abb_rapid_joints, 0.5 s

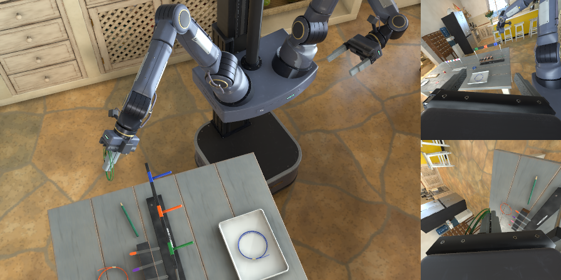R joints -47 -11 -97 86 131 -37 -40, 266 -739 305, 23 -67 -71, -1 72 -69, 1. L joints -5 1 -5 107 58 78 53, 370 68 415, 4 -97 -24, -92 6 -39, 110. Torso joints 486. Base. Camera 1099 -837 1668, -47 26 -84, 50 86 -1
T_ROB_R: MoveAbsJ [-46.8,-10.7,-97.0,86.2,131.0,-36.6,-40.4], vmax, fine, tool0;
T_ROB_R: g_MoveTo 1.4;
T_ROB_L: MoveAbsJ [-5.4,0.5,-5.3,106.7,58.0,78.4,52.5], vmax, fine, tool0;
T_ROB_L: g_MoveTo 110.0;
Set_torso [485.9];
Set_base [0.0,0.0,0.0];

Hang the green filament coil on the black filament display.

T_ROB_R: MoveAbsJ [-23.5,-8.5,-60.9,88.7,120.9,-51.4,-45.1], vmax, fine, tool0;
T_ROB_R: g_MoveTo 0.1;
